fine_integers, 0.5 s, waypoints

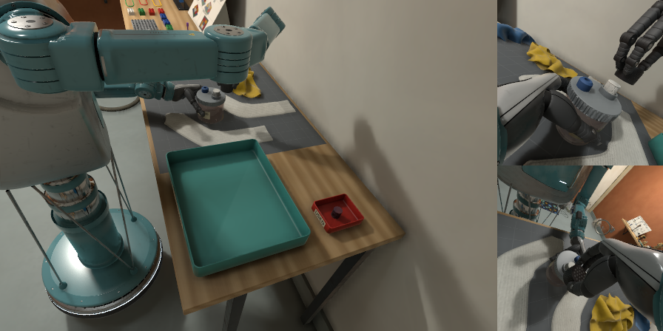R 526 -92 153, 0 0 -100, -54 84 0, 34, tips 15 23 124, 21 72 125, 4 71 125. L 496 -41 43, 39 -84 -37, -91 -42 0, 87, tips 15 7 124, 22 -94 125, 4 -95 125. Base. Camera 50 -762 600, 49 52 -70, 80 -59 11
52600,-9154,15300,-8889,30092,-33,3361,1473,2284,12421,2109,7162,12500,408,7127,12537,49627,-4130,4287,18518,-11862,12540,8661,1527,722,12437,2159,-9370,12522,449,-9508,12544,0,0,0

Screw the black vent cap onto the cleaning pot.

50255,-6774,15675,-13847,28186,27,1830,1672,4584,11721,2110,5660,12203,408,6327,12287,49637,-4229,4098,18529,-11878,12551,7154,1385,-2477,12744,2048,-6607,12419,460,-8021,12485,-6,-14,-3
